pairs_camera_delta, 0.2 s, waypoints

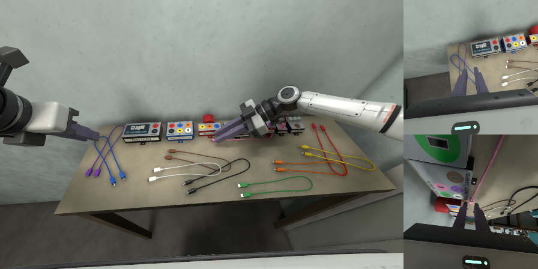R 62 7 555, -78 45 43, 8 76 -64, 21. L -304 5 395, -2 21 98, 100 -2 3, 21. Base. Head -2 50. Camera 1338, 0 -65 -76

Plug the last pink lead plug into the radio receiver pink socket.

R: position x=+0 y=+5 z=+6 rotation rx=+0.0 ry=+0.2 rz=-0.1 | L: position x=+0 y=+0 z=+0 | base forward=+0 left=+0 turn_left=+0.0
